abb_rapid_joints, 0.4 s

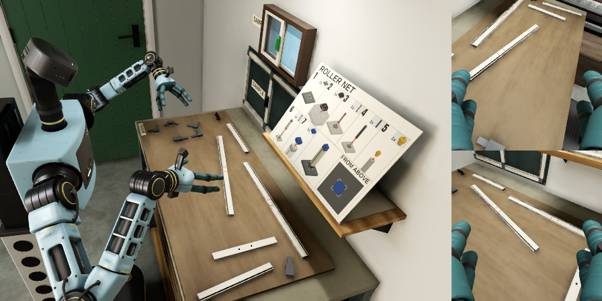R joints 23 60 -5 142 -109 63 -77, 454 -140 274, 67 59 -45, 68 -73 5, 112, tips 19 -66 131, 19 66 131, -19 66 131, -19 -66 131. L joints -3 63 34 102 -62 93 -132, 423 363 244, 34 -77 -55, -86 -49 16, 112, tips 19 66 131, 19 -66 131, -19 -66 131, -19 66 131. Torso joints 657. Base. Camera 337 -898 937, 20 78 -60, 98 -21 6
T_ROB_R: MoveAbsJ [23.1,60.2,-5.0,142.1,-109.4,62.8,-76.7], vmax, fine, tool0;
T_ROB_R: g_MoveTo 111.7;
T_ROB_R: Set_thumb [18.6,-65.8,131.2];
T_ROB_R: Set_index [18.6,65.7,131.2];
T_ROB_R: Set_middle [-18.6,65.7,131.2];
T_ROB_R: Set_ring [-18.6,-65.7,131.2];
T_ROB_L: MoveAbsJ [-3.2,63.2,34.3,102.2,-61.9,93.2,-131.7], vmax, fine, tool0;
T_ROB_L: g_MoveTo 111.7;
T_ROB_L: Set_thumb [18.6,66.1,131.0];
T_ROB_L: Set_index [18.6,-66.2,131.0];
T_ROB_L: Set_middle [-18.6,-66.2,131.0];
T_ROB_L: Set_ring [-18.6,66.2,131.0];
Set_torso [657.1];
Set_base [0.0,0.0,0.0];

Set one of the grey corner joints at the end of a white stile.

T_ROB_R: MoveAbsJ [22.8,60.4,-4.4,142.7,-109.4,62.8,-76.3], vmax, fine, tool0;
T_ROB_L: MoveAbsJ [-3.6,62.8,35.1,102.6,-62.0,93.6,-131.6], vmax, fine, tool0;
Set_base [77.6,-45.7,6.8];
